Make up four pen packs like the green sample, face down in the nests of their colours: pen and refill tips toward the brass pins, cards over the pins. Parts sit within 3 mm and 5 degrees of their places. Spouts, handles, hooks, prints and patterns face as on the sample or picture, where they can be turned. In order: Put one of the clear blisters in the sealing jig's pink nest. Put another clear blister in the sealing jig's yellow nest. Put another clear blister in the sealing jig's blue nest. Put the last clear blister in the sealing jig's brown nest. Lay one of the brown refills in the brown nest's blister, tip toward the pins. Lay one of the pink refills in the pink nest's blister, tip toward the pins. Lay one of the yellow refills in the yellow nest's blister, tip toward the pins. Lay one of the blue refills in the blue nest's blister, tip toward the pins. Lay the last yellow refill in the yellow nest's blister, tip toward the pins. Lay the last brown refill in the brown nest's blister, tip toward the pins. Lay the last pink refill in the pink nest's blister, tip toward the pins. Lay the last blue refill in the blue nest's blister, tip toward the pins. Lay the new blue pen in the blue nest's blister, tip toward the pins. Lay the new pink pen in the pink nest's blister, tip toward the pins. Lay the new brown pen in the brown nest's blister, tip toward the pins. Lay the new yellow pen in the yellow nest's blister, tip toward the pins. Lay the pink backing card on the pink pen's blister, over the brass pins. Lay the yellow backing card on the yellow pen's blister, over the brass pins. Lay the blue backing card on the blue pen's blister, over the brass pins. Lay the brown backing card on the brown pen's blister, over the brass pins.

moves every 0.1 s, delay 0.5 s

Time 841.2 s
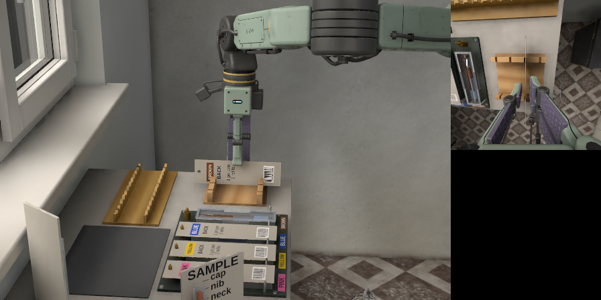C522 R507642574499599489509511599014e544558501

hold
hold
R500497500
R500491501
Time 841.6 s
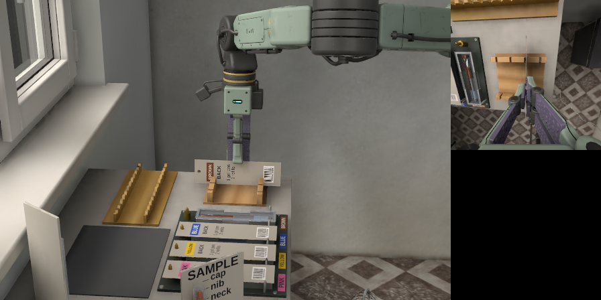C522 R507641574499599489509511599001e544558501

R500483502
R500475502
R500478500498500500500
R500487496494500500500
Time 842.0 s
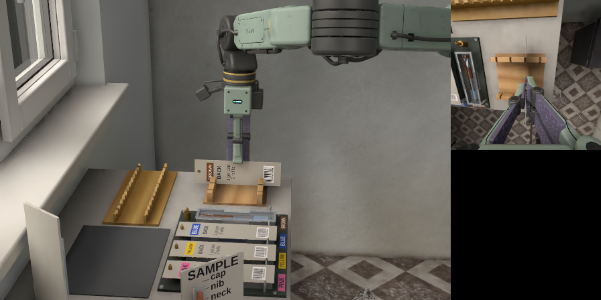C522 R507641574499599489509511599001e544558501

R499497491490500500500
R498504486485500501500
R497506482482500502500
R498508481481500502500
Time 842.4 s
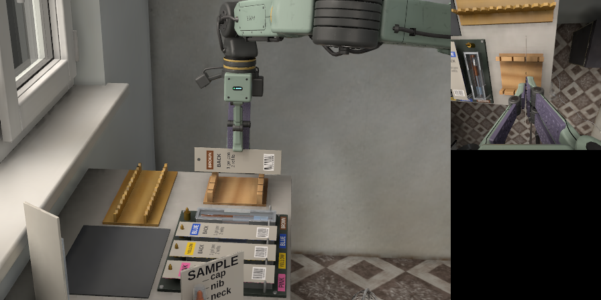C522 R507634575498599489509511599000e545555501

R498508481481500501500
R498507481481500501500
R498507481480500502500
R499507481481500502500
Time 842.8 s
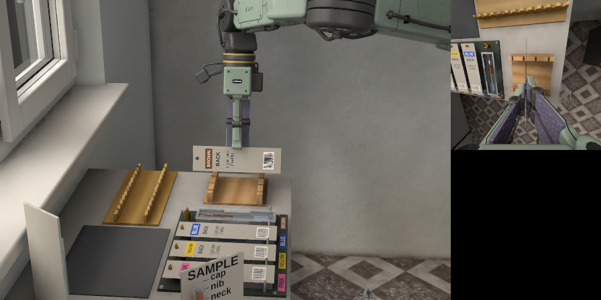C522 R506633570498596473508527596000e543550506

R498507481481500502500
R498507481481500501500
R498507482481500501500
R498507482481500502500
